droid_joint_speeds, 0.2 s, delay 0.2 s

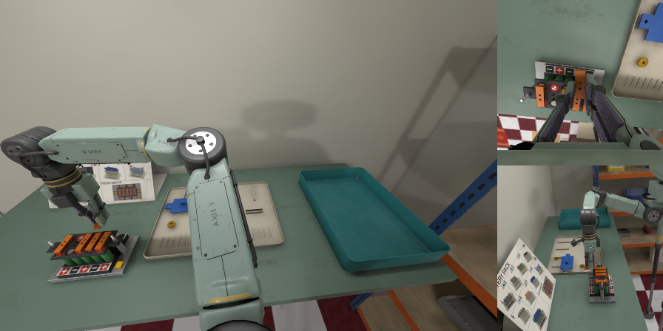R joints -1 112 -92 85 -68 91 80, 617 400 137, 0 0 -100, 11 -99 0, 15. Torso joints 615. Base. Camera 243 -11 561, 81 -10 -58, -12 -99 0

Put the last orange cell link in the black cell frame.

[-0.15, -0.05, -0.07, 0.04, -0.05, -0.12, 0.36, 1.00, 0.000, 0.000, 0.000, 0.00]
